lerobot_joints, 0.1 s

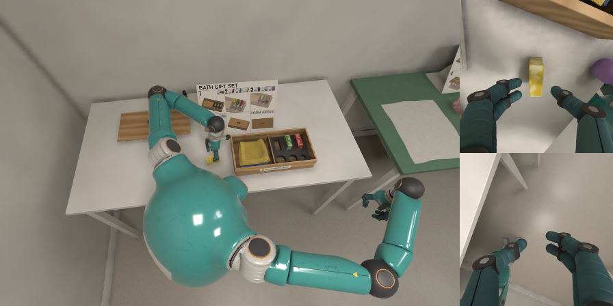R joints 80 74 -60 76 -87 94 -70, 530 -411 176, 1 1 -100, 0 -100 -1, 30, tips 0 -24 145, 12 23 147, -12 23 147. L joints 56 81 -53 143 -91 91 -35, 241 262 83, -16 5 -99, -35 -94 1, 46, tips 0 32 146, 12 -31 147, -12 -31 147. Torso joints 476. Base. Camera -65 -248 1101, 32 39 -86, 75 -66 -2
{"right_j1.pos": 80.0, "right_j2.pos": 73.9, "right_j3.pos": -60.4, "right_j4.pos": 76.0, "right_j5.pos": -87.3, "right_j6.pos": 93.7, "right_j7.pos": -69.9, "right_grip.pos": 24, "right_thumb_x.pos": 0.0, "right_thumb_y.pos": -23.9, "right_thumb_z.pos": 145.3, "right_index_x.pos": 11.5, "right_index_y.pos": 23.0, "right_index_z.pos": 146.5, "right_middle_x.pos": -11.5, "right_middle_y.pos": 22.8, "right_middle_z.pos": 146.8, "left_j1.pos": 55.6, "left_j2.pos": 80.6, "left_j3.pos": -52.6, "left_j4.pos": 143.3, "left_j5.pos": -91.3, "left_j6.pos": 91.3, "left_j7.pos": -35.3, "left_grip.pos": 36, "left_thumb_x.pos": 0.0, "left_thumb_y.pos": 31.8, "left_thumb_z.pos": 145.7, "left_index_x.pos": 11.5, "left_index_y.pos": -31.2, "left_index_z.pos": 146.5, "left_middle_x.pos": -11.5, "left_middle_y.pos": -31.2, "left_middle_z.pos": 147.0, "t1.pos": 476.4, "forward.pos": 0.0, "left.pos": 0.0, "turn_left.pos": 0.0}

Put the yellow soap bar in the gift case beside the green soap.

{"right_j1.pos": 79.9, "right_j2.pos": 73.8, "right_j3.pos": -60.4, "right_j4.pos": 75.8, "right_j5.pos": -87.4, "right_j6.pos": 93.7, "right_j7.pos": -69.9, "right_grip.pos": 24, "right_thumb_x.pos": 0.0, "right_thumb_y.pos": -24.1, "right_thumb_z.pos": 145.2, "right_index_x.pos": 11.5, "right_index_y.pos": 22.8, "right_index_z.pos": 146.5, "right_middle_x.pos": -11.5, "right_middle_y.pos": 22.7, "right_middle_z.pos": 146.9, "left_j1.pos": 53.2, "left_j2.pos": 79.4, "left_j3.pos": -53.6, "left_j4.pos": 142.8, "left_j5.pos": -94.9, "left_j6.pos": 90.7, "left_j7.pos": -35.4, "left_grip.pos": 36, "left_thumb_x.pos": 0.0, "left_thumb_y.pos": 32.0, "left_thumb_z.pos": 145.6, "left_index_x.pos": 11.5, "left_index_y.pos": -31.0, "left_index_z.pos": 147.2, "left_middle_x.pos": -11.5, "left_middle_y.pos": -31.3, "left_middle_z.pos": 147.2, "t1.pos": 476.5, "forward.pos": -0.1, "left.pos": 0.0, "turn_left.pos": 0.0}
